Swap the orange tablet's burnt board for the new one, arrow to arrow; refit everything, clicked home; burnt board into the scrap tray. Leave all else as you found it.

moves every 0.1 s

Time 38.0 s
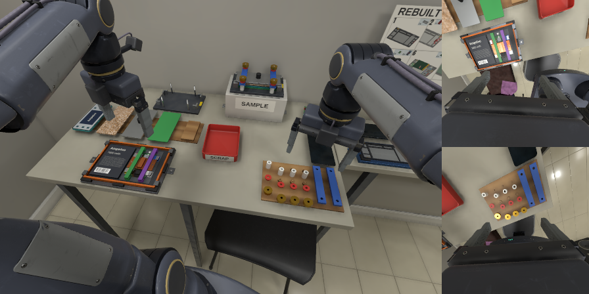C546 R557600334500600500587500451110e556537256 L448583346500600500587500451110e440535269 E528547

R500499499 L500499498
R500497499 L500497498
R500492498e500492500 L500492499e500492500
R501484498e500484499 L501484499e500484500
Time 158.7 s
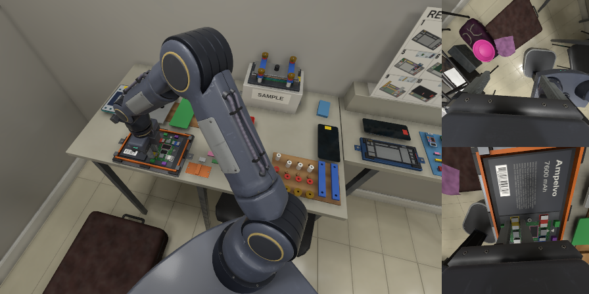C555 R442663356500600500526500597020e492552326 L373580236500600500581500558110e439532195 E464556

R505487499500501500510
R513485498500504500500
R520487498500513500500
R524492498500525500500
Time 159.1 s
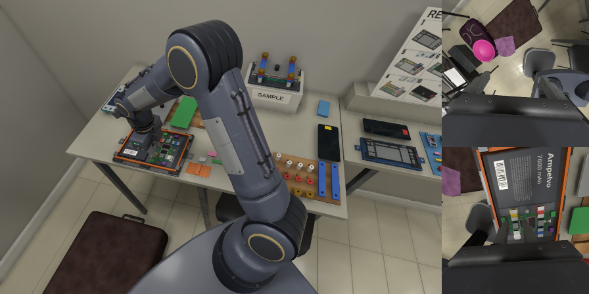C555 R446657355500600500533500594030e496548323 L373580236500600500581500558110e439532195 E464556

R527497498500534500500
R532499497500538500500
R536499496500538500500
R538499496500539500500
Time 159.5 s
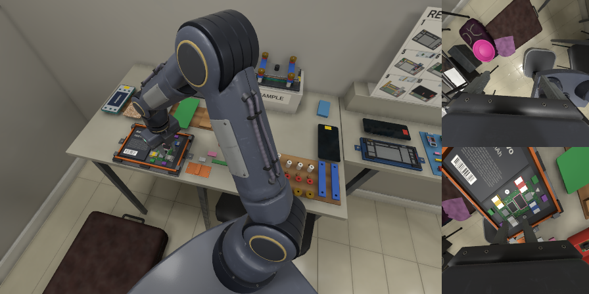C555 R458657354500600500575500566030e501543319 L373580236500600500581500558110e439532195 E464556

R538500496500538500500
R538500496500538500500
R537500496500538500500
R535500497500538500500
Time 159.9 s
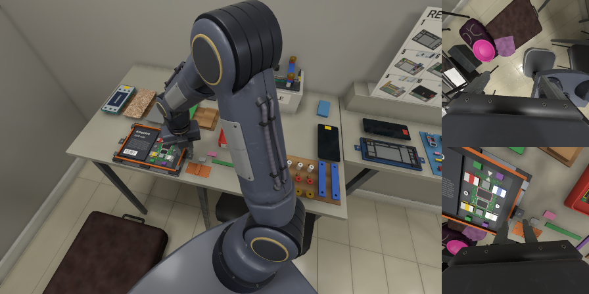C555 R473657353500600500598500517030e506538314 L373580236500600500581500558110e439532195 E464556

R531503497500534500500
R527508497500529500500
R520514498500520500500
R512520499
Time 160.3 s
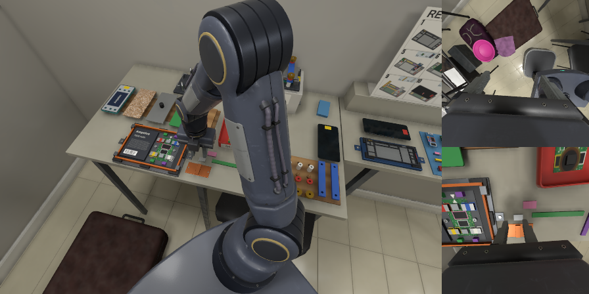C555 R484660352500600500597500476030e508537313 L373580236500600500581500558110e439532195 E464556

R506518499
R503510499
R501501499500500500500
hold
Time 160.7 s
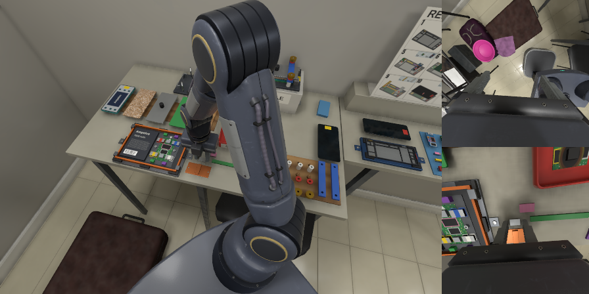C555 R485665351500600500597500475030e506539316 L373580236500600500581500558110e439532195 E464556

hold
hold
R500503500
R500507501
R501507501
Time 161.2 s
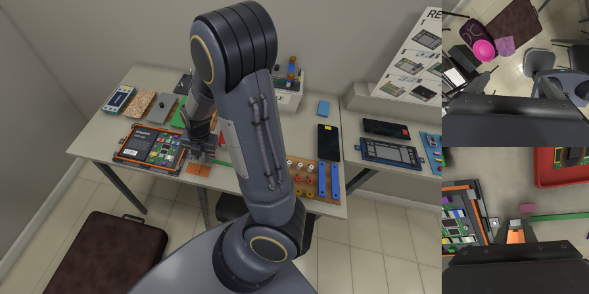C555 R485666352500600500597500475030e504540317 L373580236500600500581500558110e439532195 E464556

R501505500
R501503499
hold
hold
